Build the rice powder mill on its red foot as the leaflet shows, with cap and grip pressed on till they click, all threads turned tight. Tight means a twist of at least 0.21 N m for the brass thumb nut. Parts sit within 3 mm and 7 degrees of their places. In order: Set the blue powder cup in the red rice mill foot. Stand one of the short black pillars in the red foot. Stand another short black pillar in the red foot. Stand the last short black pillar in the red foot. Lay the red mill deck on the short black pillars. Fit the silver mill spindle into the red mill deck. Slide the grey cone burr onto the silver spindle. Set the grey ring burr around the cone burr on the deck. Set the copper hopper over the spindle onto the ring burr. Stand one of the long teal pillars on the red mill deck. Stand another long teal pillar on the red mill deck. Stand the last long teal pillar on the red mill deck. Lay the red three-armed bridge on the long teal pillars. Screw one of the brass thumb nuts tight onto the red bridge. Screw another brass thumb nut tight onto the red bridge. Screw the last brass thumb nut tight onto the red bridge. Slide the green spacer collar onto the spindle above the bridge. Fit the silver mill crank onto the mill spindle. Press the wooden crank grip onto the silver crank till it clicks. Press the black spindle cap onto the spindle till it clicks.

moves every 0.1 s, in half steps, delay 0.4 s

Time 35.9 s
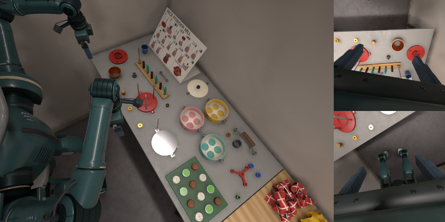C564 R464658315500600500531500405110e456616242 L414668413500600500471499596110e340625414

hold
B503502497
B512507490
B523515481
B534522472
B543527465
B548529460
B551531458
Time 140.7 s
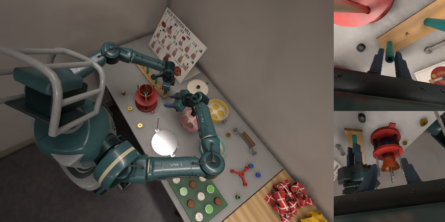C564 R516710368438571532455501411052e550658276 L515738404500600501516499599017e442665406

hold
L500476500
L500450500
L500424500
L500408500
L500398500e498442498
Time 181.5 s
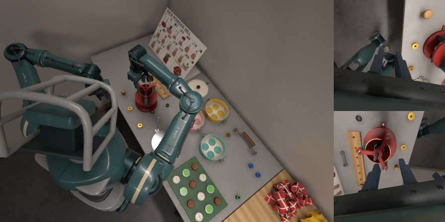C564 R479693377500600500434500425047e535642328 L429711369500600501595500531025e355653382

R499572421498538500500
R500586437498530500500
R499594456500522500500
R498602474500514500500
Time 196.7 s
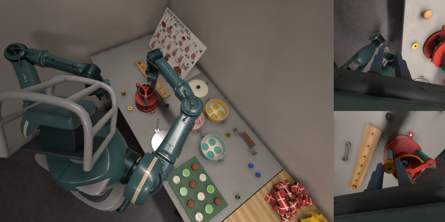C564 R498709395501600499468499405027e535654331 L429711368500600501595500531025e355653382

R500500502502604500500
R502502502502608500500
R502502502502608498500
R502502502502608498500
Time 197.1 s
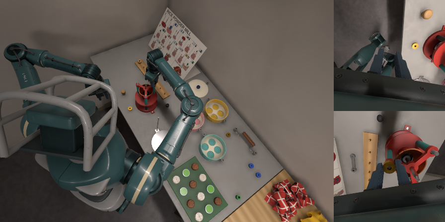C564 R497709395501600499433500425027e535653331 L429711369500600501595500531025e355653382

R503502504502608498500
R503500504502608498500
R503500504502608498500
R502500502502608498500
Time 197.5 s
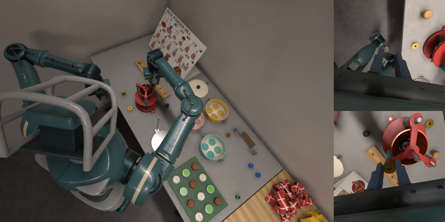C564 R497710395500600499400500495027e535652331 L429711368500600501595500531025e355653382

R504502501502608498500
R504502501502608498500
R504502501502608498500
R504502501502608500500
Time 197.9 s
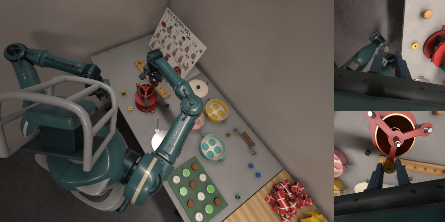C564 R497710395500600499426501568027e534651331 L429711368500600501595500531025e355653382

R504502501502608500500
R504502501502602500500
R504502501500570500500
R504502501500534498500
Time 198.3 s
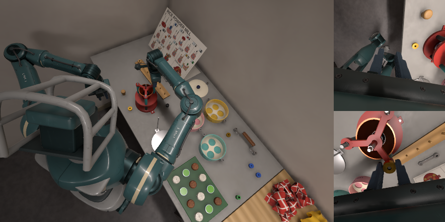C564 R497710395501600499496501600027e534650330 L429711369500600501595500531025e355653382

R504500501502516498500
R504500501500514500500
R504500501500512500500
R504500501502510498500
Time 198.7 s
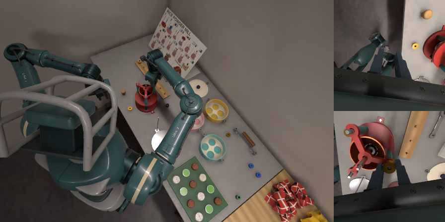C564 R497710395500600499554500584027e534649330 L429711368500600501595500531025e355653382

R504500501502506498500
hold
hold
R500500500500500500500
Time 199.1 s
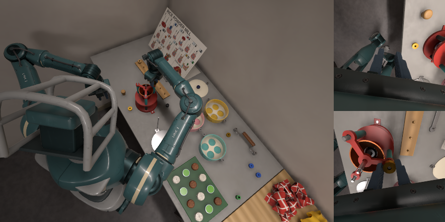C564 R497710395500600499562500578027e534648330 L429711368500600501595500531025e355653382

hold
hold
hold
R502500500500484500510
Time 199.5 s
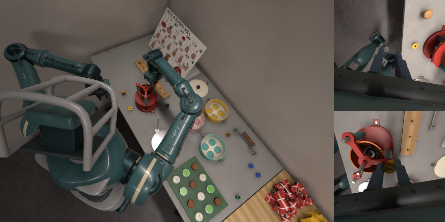C564 R497710395500600499564500577027e534648330 L429711369500600501595500531025e355653382

R504500501500464498507
R502500502500434498500
R500502500500408500500
R500502500500394500500
R500500500498392500500
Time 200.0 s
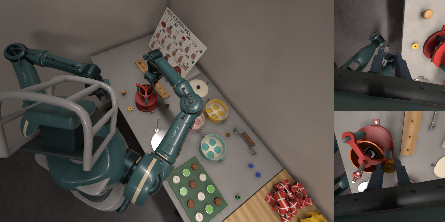C564 R497710395501600499558500582034e534649330 L429711369500600501595500531025e355653382

R498500500498394500500
R500500500500394500500
R500500500500392500500
R500500498500392500500
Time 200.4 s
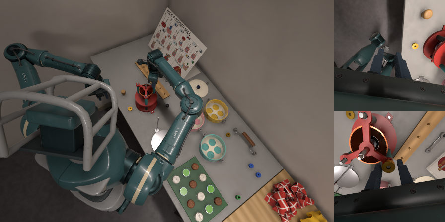C564 R498710395501600500494500600034e534650331 L429711369500600501595500531025e355653382

R500500500498392500500
R500500500498392498500
R500500500500394500500
R500500500500394500500
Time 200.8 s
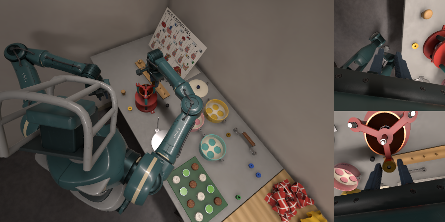C564 R498710395501600500425501566034e535652331 L429711369500600501595500531025e355653382

R500500500500392500500
R498500500498392500500
R500500500498394500500
R500500500500394500500
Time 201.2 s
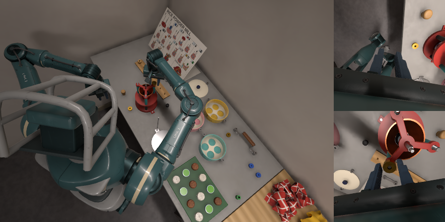C564 R498710395501600500400501494034e535654331 L429711369500600501595500531025e355653382

R500500500500392500500e500496500
R500500500500392500500
R500500500500392500500
R500500500498394500500
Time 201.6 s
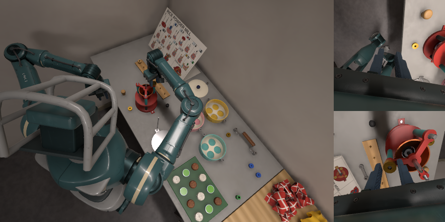C564 R498710395501600499434500425034e535655331 L429711369500600501595500531025e355653382

R500500500498394498500
R500500500500392498500
R500500500500392500500
R500500500498392500500
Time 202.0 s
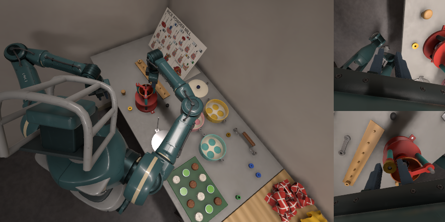C564 R498710395501600500508500400034e535655331 L429711369500600501595500531025e355653382

R500500500498394500500
R500500500498398500500
R500500500500422500500
R500500500500452500483
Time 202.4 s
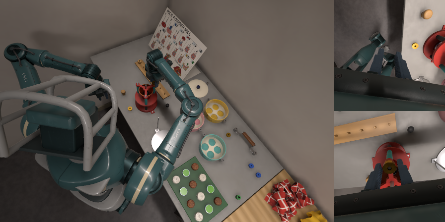C564 R498710395501600500576499436034e535656331 L429711369500600501595500531025e355653382

R500500500500490500500
R500500500500526500500
R502500500500564500500
R502500500500592500500
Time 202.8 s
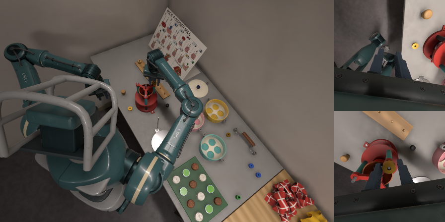C564 R498710395501600500600499495032e535657331 L429711369500600501595500531025e355653382

R502500500502606500500
R500500500502608500500
R500500500500608500500
R500500500500608500500
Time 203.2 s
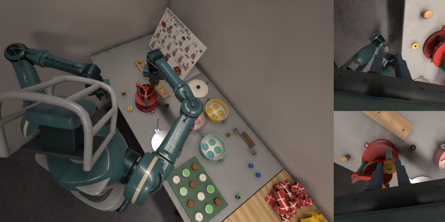C564 R498710395501600499594499467026e535657331 L429711369500600501595500531025e355653382

R500500500502606500500
R500500502502606500500
R500500502502608500500e498490500
R500500502502608500500
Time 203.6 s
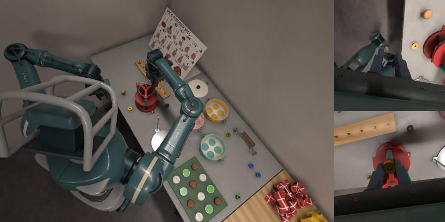C564 R498710395501600499543499410026e535656331 L429711369500600501595500531025e355653382

R500500502502608500500
R500500502502608500500
R500500502502608500500
R500500502502606500500
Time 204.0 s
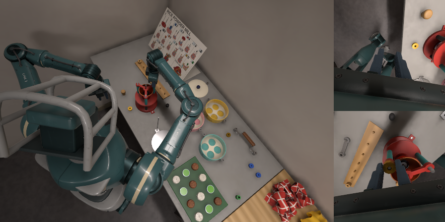C564 R498710395501600499466500406026e535654331 L429711368500600501595500531025e355653382

R502500502502606500500
R502500502502608500500
R502500502502608500500
R502500502502608500500
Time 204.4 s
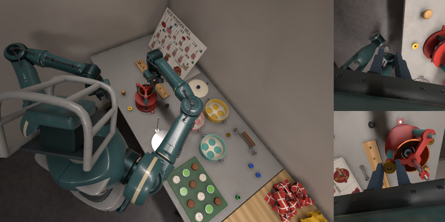C564 R497710395501600499409500458026e535654331 L429711369500600501595500531025e355653382

R502500502502608498500
R502500502502608498500
R502500502502608498500
R502500502502608500500
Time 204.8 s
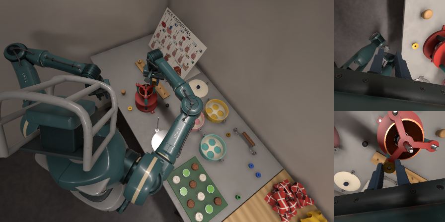C564 R497710395501600499406501534025e535653331 L429711369500600501595500531025e355653382

R502500502502608500500
R502502502502608498500
R502502502502608498500e496484499
R502502502502602500500
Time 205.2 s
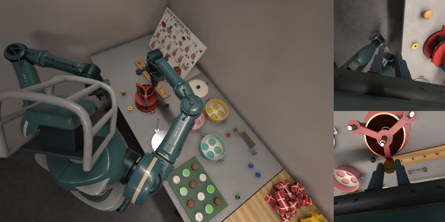C564 R497710395501600499459501591025e534652331 L429711369500600501595500531025e355653382

R504500501502578500500
R504500501502550498500
R504500501502526498500
hold
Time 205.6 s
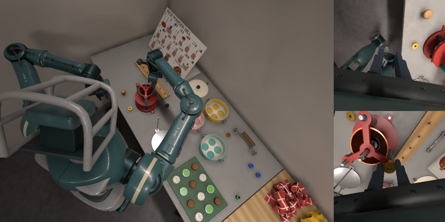C564 R497710395501600499536501593025e534649330 L429711368500600501595500531025e355653382

hold
R500500500500500500500
hold
hold
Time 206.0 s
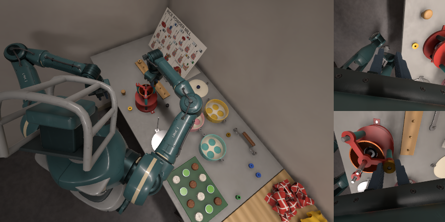C564 R497710395501600499564500577025e534649330 L429711369500600501595500531025e355653382

hold
R502500502502482500510
R504500501502462498509
R502500500500434498500
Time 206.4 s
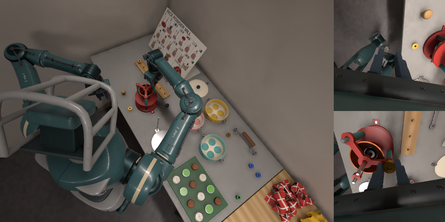C564 R497710395501600499564500577025e534649330 L429711369500600501595500531025e355653382

R498502500498408500500
R498502500498396500500
R500500500500394500500
R500498500500392500500
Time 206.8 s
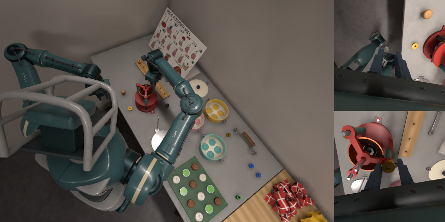C564 R498710395501600500541500591034e534649330 L429711369500600501595500531025e355653382

R500500500500392500500
R500502500498392500500
R500500500498392500500
R500500500500394500500
